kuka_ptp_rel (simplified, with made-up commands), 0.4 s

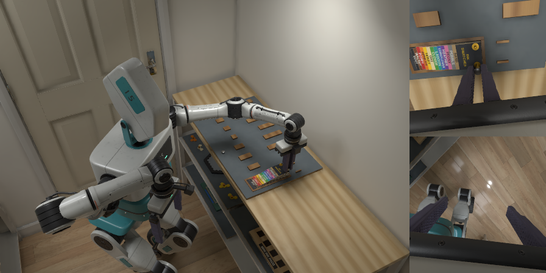R joints -10 134 46 119 -38 91 -128, 297 -225 249, 0 0 -100, 0 -100 0, 128. L joints 86 38 -68 64 78 -105 163, 581 326 73, 0 1 -100, 63 77 1, 15. Torso joints 243. Base. Camera 726 -838 1308, -31 67 -68, 92 39 -3

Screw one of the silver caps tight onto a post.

L: PTP_REL {A1 -1.05, A2 0.87, A3 0.10, A4 1.06, A5 -0.11, A6 0.68, A7 0.10}
L: GRIP(9.8)
